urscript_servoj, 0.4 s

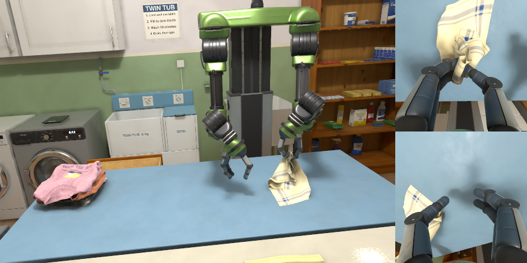R joints 10 2 116 41 -95 129, 489 -209 942, 1 10 -100, -59 -80 -8, 45, tips 0 -31 145, 12 31 146, -12 30 147. L joints -19 11 113 42 -109 123, 456 12 984, -4 0 -100, -12 -99 0, 0, tips 0 9 146, 12 -7 147, -12 -8 148. Torso joints 668. Base. Camera 1482 -430 1458, -95 7 -31, 9 99 -6
servoj([0.1809, 0.0284, 2.0207, 0.7108, -1.6546, 2.2510]) # right
rq_move(164) # right
set_thumb([0.000, -0.031, 0.145]) # right
set_index([0.012, 0.031, 0.146]) # right
set_middle([-0.012, 0.030, 0.147]) # right
servoj([-0.3391, 0.1961, 1.9642, 0.7411, -1.9105, 2.1534]) # left
rq_move(255) # left
set_thumb([0.000, 0.009, 0.146]) # left
set_index([0.012, -0.007, 0.147]) # left
set_middle([-0.012, -0.008, 0.148]) # left
set_torso([0.668])
set_base([0.000, 0.000, 0.0000])

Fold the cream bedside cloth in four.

set_thumb([0.000, -0.032, 0.145]) # right
set_index([0.012, 0.032, 0.146]) # right
set_middle([-0.012, 0.031, 0.146]) # right
servoj([-0.3867, 0.0898, 2.0793, 0.7175, -1.8749, 2.2153]) # left
set_thumb([0.000, -0.021, 0.128]) # left
set_index([0.012, 0.016, 0.135]) # left
set_middle([-0.012, 0.017, 0.135]) # left
